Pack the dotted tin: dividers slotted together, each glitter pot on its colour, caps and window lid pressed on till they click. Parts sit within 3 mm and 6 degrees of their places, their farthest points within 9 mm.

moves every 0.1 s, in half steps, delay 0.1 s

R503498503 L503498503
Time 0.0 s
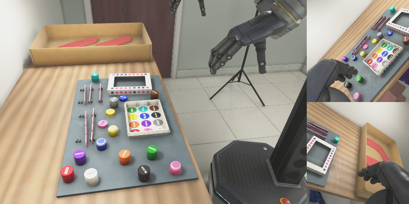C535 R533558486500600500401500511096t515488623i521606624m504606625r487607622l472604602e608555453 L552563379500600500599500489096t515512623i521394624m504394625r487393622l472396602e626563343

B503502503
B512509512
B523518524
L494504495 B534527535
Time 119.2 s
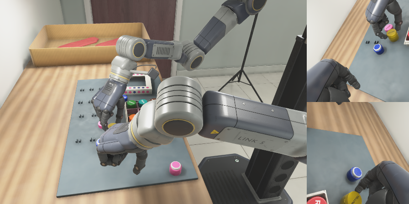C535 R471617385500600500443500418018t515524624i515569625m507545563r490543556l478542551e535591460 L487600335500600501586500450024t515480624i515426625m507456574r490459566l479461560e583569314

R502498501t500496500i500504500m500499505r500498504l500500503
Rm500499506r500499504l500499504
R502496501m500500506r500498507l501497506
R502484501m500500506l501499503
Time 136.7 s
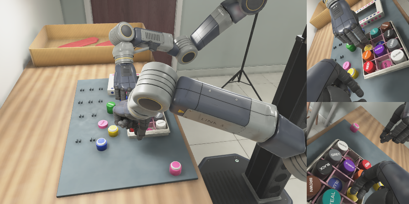C535 R484617410501600494520494402014t515532624i524562625m506561626r490540566l479539559e533593479 L492604363500600500546500411000t515463624i516444626m506456574r490460566l479461560e573572320

R503508503t500505500m500494500
Rt500505500i500496500m500494500
Rt500505500i500496500m500495500
Ri500496500m500496500
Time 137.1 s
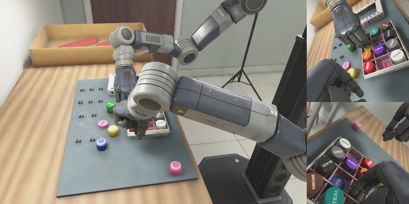C535 R484618410501600493521493402003t515538625i524557625m506554626r490540566l479539559e533594480 L492604363500600500546500411000t515463624i516444626m506456574r490460566l479461560e573572320

Rt500500499i500496500m500500499
Ri500496500
R502500501t500506499i500499500m500497499
R502496501t501513497i499498499m499494498r500500498l500500499
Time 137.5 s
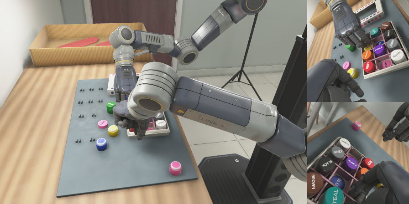C535 R484618410501600493521493402001t515537624i524554626m507554625r490540566l479539559e533594480 L492604363500600500546500411000t515463624i516444626m506456574r490460566l479461560e573572320

R502492501t502519494i498495497m499492497r500500497l500500497
R502488501i498493497m499491496
Rr500500497
Rm499490495r500500497l501501498
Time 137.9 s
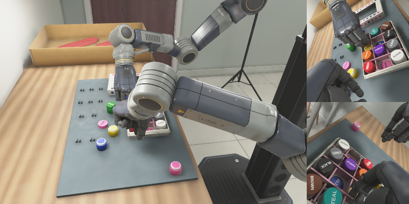C535 R484617410501600493521493402000t515540624i523554625m506553626r490540563l479539557e533594480 L492604363500600500546500411000t515463624i516444626m506456574r490460566l479461560e573572320

Rt501516494l501501498
Rr500500497l501501498
Rl500500498
Rr500501497l500500498
hold
Rl500501498
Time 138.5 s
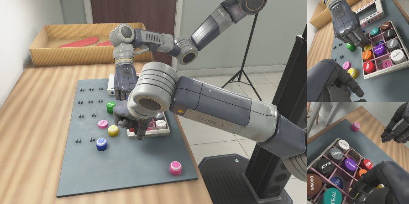C535 R484617410501600493521493402000t515540625i523554625m506553626r491540558l479540553e533594479 L492604363500600500546500411000t515463624i516444626m506456574r490460566l479461560e573572320

hold
Rr499501499
hold
R503498500
Rm500489494r500501499
hold
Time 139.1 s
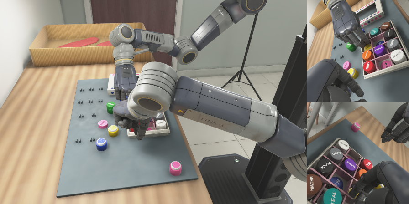C535 R484617410501600493521493402000t515540625i523554625m506553626r490542557l478541552e533594479 L492604363500600500546500411000t515463624i516444626m506456574r490460566l479461560e573572320

hold
R502496501
hold
hold
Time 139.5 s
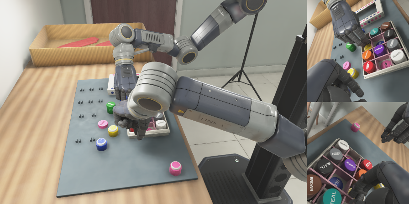C535 R484616410501600493521493402000t515540625i523554625m508553626r490542556l479541551e533594479 L492604363500600500546500411000t515463624i516444626m506456574r490460566l479461560e573572320

hold
L502500507t500509500i499492500
L503500513t500517500i499483500
L505502519t500520500i499480500
L506504524
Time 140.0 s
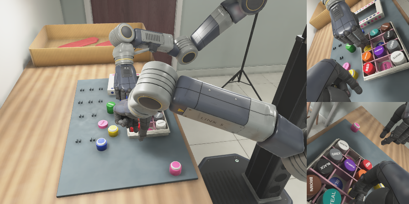C535 R484616410501600493521493402000t515540625i523554625m508553626r490542556l479541551e533594479 L492604365500600500546500411013t515473624i515433626m506456574r490460566l479461560e572572320

L508504531
L509504539e495502503
L510506545500498500500e493502505
L510506547e494506508
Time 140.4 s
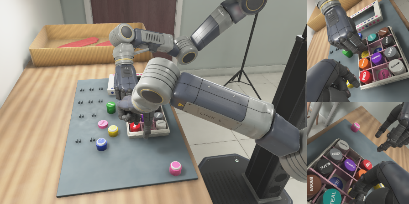C535 R484617410501600493521493402000t515540625i523554625m508553626r490542556l479541551e533594479 L493606372500600500546500411029t515484624i515423626m506456574r490460566l479461560e572574321

L512508552e491508511
L510508550
L508514538
L507522526
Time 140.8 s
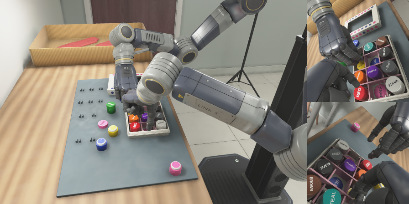C535 R484616410501600493521493402000t515540625i523554625m508553626r490542556l479541551e533594479 L495608382500600500547500412030t515484624i515423626m506456574r490460566l479461560e571575322

L504526514
Rt501516494m497488493r500501499 L503522505
L502516501
L502510501
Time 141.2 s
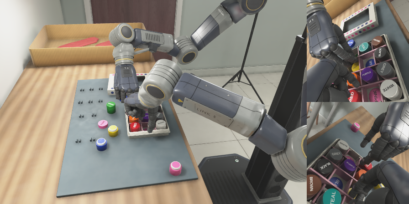C535 R484616410501600493521493402000t515540625i523554625m505552625r490543556l479541551e533594479 L496613384500600500547500412030t515484624i515423626m506456574r490460566l479461560e571578324

L502504501
Rm502489494
hold
hold
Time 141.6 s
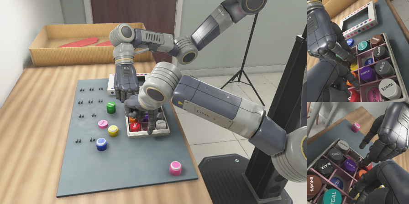C535 R484616410501600493521493402000t514540625i523554625m504552625r490543556l479541551e533594479 L496614384500600500547500412030t515484624i515423626m506456574r490460566l479461560e571579324

L503504500
L503510500
L503512500
L503510500
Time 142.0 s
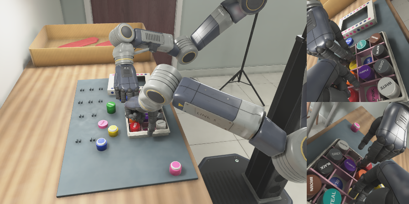C535 R484616410501600493521493402000t515540625i523554625m506552625r490543556l479541551e533594479 L496615384500600500547500412030t515484624i515423626m506456574r490460566l479461560e572580324

L501510498
L503512497
hold
hold
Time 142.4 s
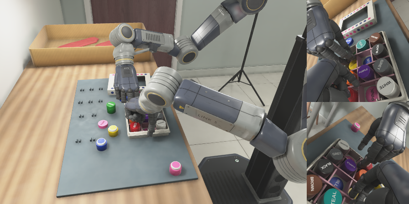C535 R484617410501600493521493402000t515540625i523554625m506552625r490543556l479541551e533594479 L496616384499600501547501412030t515484624i515422625m506456574r490460566l479461560e573580325

hold
R500498500501500496500
R499498502501500493500
R499500502501502493500 Li500502500
R499500502501502493500
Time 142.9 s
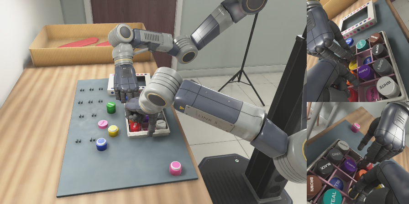C535 R484617410504600494521493402000t515540625i523554625m506552625r490543556l479541551e532593479 L496616384499600501547502412030t515484624i515422625m506456574r490460566l479461560e573581325

Li501502500
R500498500500500497500
hold
hold
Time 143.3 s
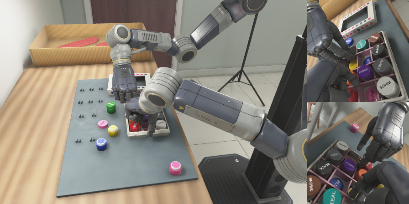C535 R484617410507600494520493402000t515540625i523554625m506552625r490543556l479541551e531592478 L496616384499600501547502412030t515484624i515422625m506456574r490460566l479461560e573581325

Li500503500
hold
R500500500t500516495
hold
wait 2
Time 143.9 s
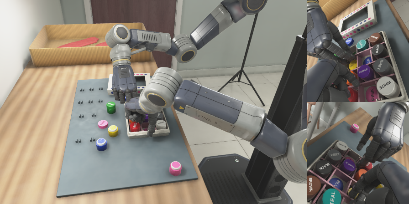C535 R484617410507600494520492402000t515539625i523553625m506552625r490543556l479541551e531592478 L496616384499600501547502412030t515484624i515422625m506456574r490460566l479461560e573581325

R498498499500498500500 Li500504500
R498498499500496500500
R498494499
R498492499502498501500
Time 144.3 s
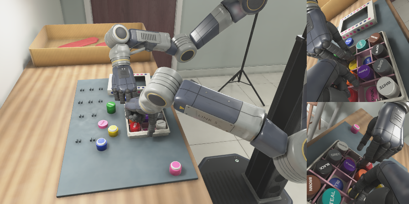C535 R483617410508600494521493403000t515540625i523553625m506552625r490543556l479541551e531591478 L496616384499600501547502412030t515484624i515422625m506456574r490460566l479461560e573581325

R500488500
R500488500
hold
R497494500 Li501504501
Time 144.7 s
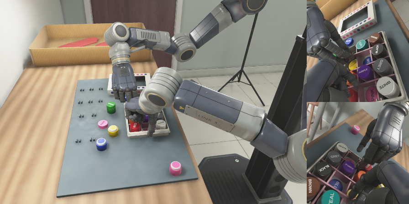C535 R484615410508600495522493403000t515539625i523553625m506552625r490543556l479541551e530590478 L496616384499600501547502412030t515484624i514422625m506456574r490460566l479461560e573581325

hold
hold
R499498502498500499500 Li501504500
R500500503500500497500
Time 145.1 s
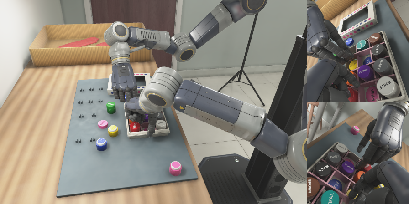C535 R484615410508600495522493403000t515539625i523553625m506552625r490543556l479541551e530590477 L496616384499600502547502412030t515484624i515423626m506456574r490460566l479461560e573581325

R499500502501500493500
R497500500502500491500
R497500500501500493500 Li501503499
R497500500501500493500 L504510498
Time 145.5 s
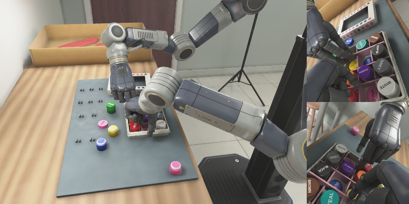C535 R483615410513599495522493403000t515539625i523553625m506552625r490543556l479541551e529589477 L495616384499600502547502412030t515484624i515423626m506456574r490460566l479461560e573581325

hold
R500498500t499516494i499495498
hold
hold
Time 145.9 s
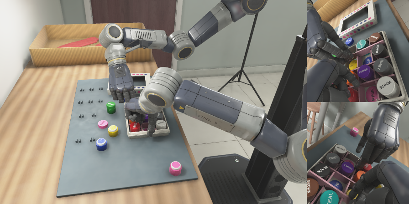C535 R483615410516599496522492403000t515539625i523553625m506552625r490543556l479541551e528587476 L495616384499600501547502412030t515484624i515422625m506456574r490460566l479461560e573581325

R502496501
R502494501
R500490500
R500484500 Li500503501
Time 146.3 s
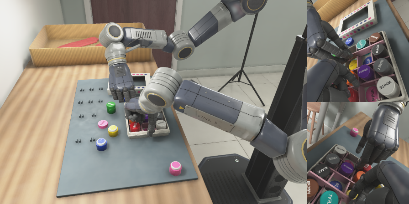C535 R483615410516599496522492403000t515539625i523553625m506552625r490543556l479541551e528587476 L495616384499600501547502412030t515484624i515423625m506456574r490460566l479461560e573581325

R500480500
R500478500
R499476502
R499476502
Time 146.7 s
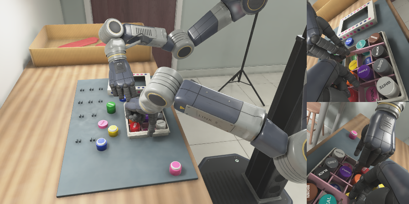C535 R483611410516599496522492403000t515540625i523551624m506552625r490543556l479541551e527586476 L496616384499600501547502412030t515484624i515422626m506456574r490460566l479461560e573581325

R500484500t502515494i499496499m500494498
Ri499496498m500495498 Li501503500
hold
R502500501i499495498
R502500501500500503500 Li501503499
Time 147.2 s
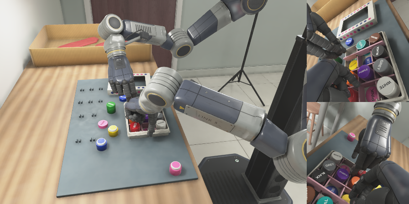C535 R483608410516599496522492403000t515544624i523552624m506549625r490543556l479541551e526585475 L496616384499600502547502412030t515484624i515423626m506456574r490460566l479461560e573581325

R503504503501502508500t501508496i500498499m500498498r500499502l500500501
R506510502498506514500t500497499i501505500m500506500r500498507l501498505
R507510504497506519500t500489501i501509501m500512501r500498506
R506510502497506519500i501509501r500499508l501498506
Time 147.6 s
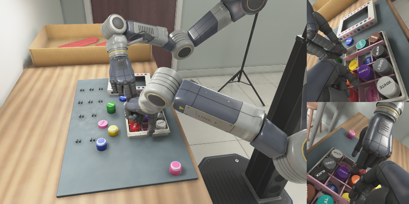C535 R483609410510599495520493402000t515543623i523553624m506551624r490542558l478541553e528588477 L495616384499600502547502412030t515484624i515422625m506456574r490460566l479461560e573581325

R504506501i500506501
R503502500500500503500t500496500r500499503l500500503
Rr500500501 Li500503501
hold
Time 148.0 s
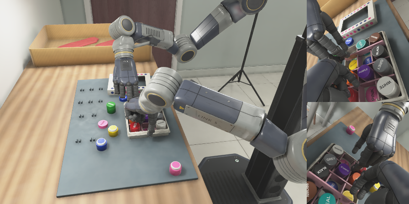C535 R483611410501600494518494402013t515533625i524561625m506561625r490540565l479539559e531592479 L496616384499600501547502412030t515484624i515422625m506456574r490460566l479461560e573581325

R502500501
R502510501
R500520503
R500524503
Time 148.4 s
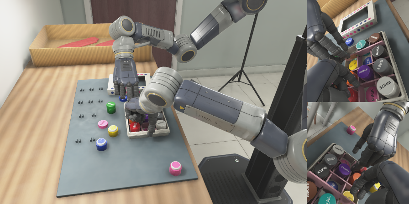C535 R484612410501600494519494402014t515532624i524561625m506561625r490540566l479539559e532592479 L496616384499600501547502412030t515484624i515423626m506456574r490460566l479461560e573581325

R500520500t500504500i500496500m500495500 Li501503500
R500514500t500505500i500495500
Ri500495500m500495500
R502502501t500504500i500494500m500494500
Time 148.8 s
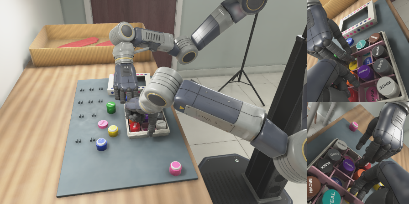C535 R483616410501600494519494402009t515535624i524559626m506558626r490540566l479539559e533594479 L496616384499600502547502412030t515484624i515423626m506456574r490460566l479461560e573581325

Rt500504500i500495500m500495500
Rt500504500i500494500m500495500
Rt500503499i499498499m500498499
Rt501510496i498495497m500496497r500500498l500500499
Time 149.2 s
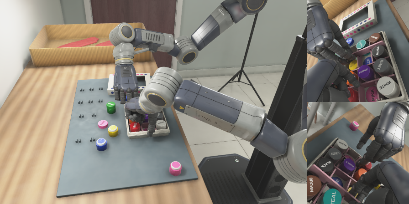C535 R483616410501600494519494402001t515538625i524554626m506553626r490540566l479539559e533594479 L496616384499600502547502412030t515484624i515423626m506456574r490460566l479461560e573581325

R502498501497496500500t502518493i498492496m500493495r500500497l500500497 Li500502499
R502496501493494499500t502520492i498490496m499492495l501500497
R500492500493494499500r500500497
R500490500493494499500m499491496r500500497l501501498
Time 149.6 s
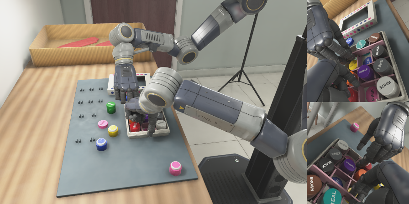C535 R484616410501600492521492403000t516540624i524553625m507552625r490540563l479539557e533594479 L496616384499600501547502412030t515484624i515422625m506456574r490460566l479461560e573581325

R502486501l500500498
R502482501r500500497l500500498 Li501503501
R500480500m499492496l500500498
R500478500r499500497l500501498e487488503
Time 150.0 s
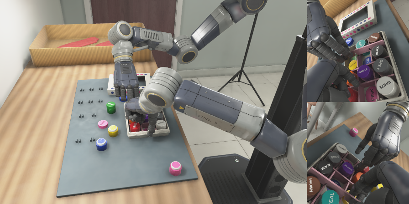C535 R484614410502599489523489403000t516540624i524553626m507552625r491540560l479539555e532593479 L496616384499600501547502412030t515484624i515422625m506456574r490460566l479461560e573581325

R500480500
R499486502500500500500
R500492500t500518493r500501499l500501498
hold
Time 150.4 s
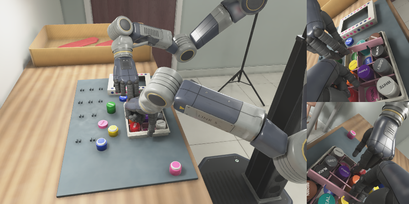C535 R484610410502599489524489403000t516540624i524553626m506552625r490540558l479540553e531592480 L496616384499600501547502412030t515484624i515422625m506456574r490460566l479461560e573581325

hold
R502500501r500501499
hold
R500496500501500493500 L503504500
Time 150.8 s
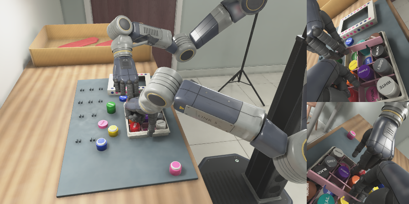C535 R484610410502599489524489403000t516539624i524553626m506552625r490541557l478541551e531591479 L496616384499600501547502412030t515484624i515423626m506456574r490460566l479461560e573581325

R499492502503500487500r500502499 L502498501
R497488500503500484500 L502490501
R500486500503500484500 L503482500t500496500i500506500e492484494
R502486501503500487500 L503474503t500488500i499512500e492482494
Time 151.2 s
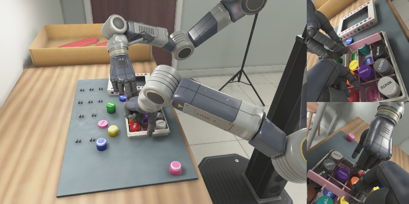C535 R483608410512599491523488403000t516539624i524553626m506552625r490543556l478541551e528588478 L495615384500600500547500412029t515484624i516425626m506456574r490460566l479461560e572580325

R502488501502500491500 L503472503i500513500e493484496
L503476503t500489500i500513500
R502496501 L502484501t501490500i501507500
Lt500490500i500506500
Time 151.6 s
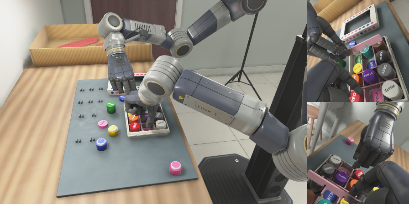C535 R483606410517598492522488403000t516539624i524553626m506552625r490543556l478541551e526585476 L496610384500600500547500412009t515472624i515439626m506456574r490460566l479461560e571577323

L502496501t500497499i501506498m500500499r500500499l500500499
Lt500499500i500502500m500500501r499500500
Lt500499499i500503499m500500501
Lt501494499i501505499m500500499r500500499l500499499
Lt500501500i500501500m500500499r500499500l500500501
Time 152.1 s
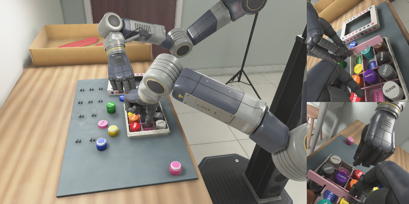C535 R483606410517598492522488403000t516539624i524553626m506552625r490543556l478541551e526585476 L496609384500600500547500412001t515466624i516444626m506457575r490460566l479461559e571576323

R503500503 Lt500498499i500503499r500500499l500499500
Lt499500501i499496501m500500501r500500501l500500501
R503498503 Lt500498500i500501500m500500501
Lt501495499i501504498m500500498r500500498l501500498
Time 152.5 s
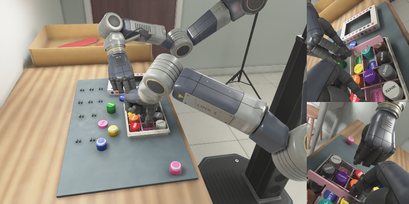C535 R483606410517598492522488403000t516539624i524553626m506552625r490543556l478541551e526585477 L496609384500600500547500412000t515463623i517447625m506457574r490460565l478461559e571576323

Lt500500501i500498500m499500500r500499500l501500500
Lt500501501m500500501r500500501
R501500508500502500500 L499500507m500500501r500500501l500500501
R499500523500504500500 L493500518
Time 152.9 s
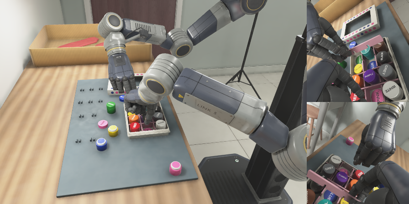C535 R483606410517598492522488403000t516539624i524553626m506552625r490543556l478541551e526585477 L496609384500600500547500412000t515462624i517445625m506457574r490460566l479461559e571576323

R495498546500508500500 L484498534
R488498571500512500500 L474498549
R485500589498516499500t499518493m500493497 L467498564
R484500599498520499500 L461498577e441484539
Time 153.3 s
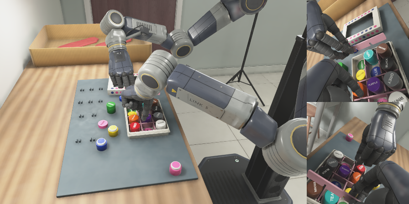C535 R482606419517598491516488402000t516539624i524553626m506552625r490543556l478541551e528588482 L492609391500600500547500412000t515463625i516444625m506456574r490460566l479461559e565576327

R484500599500520500500 L464506571499498502500e448486540
R484498591502516501500 L475520552e466500534
R489498572502512501500 L487528528e486510522
R494500547501510498500 L497528510e498512512
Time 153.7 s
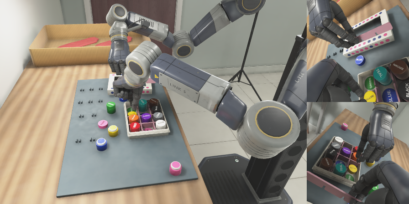C535 R478606440515598488502488401000t515540624i524553625m507552626r490543556l478541551e532592492 L484611405500600499548499412000t515463625i516444625m506456574r490460566l479461559e555573335

R497498526t500518492m499491495 L502520501502500501500
R499500510
hold
hold
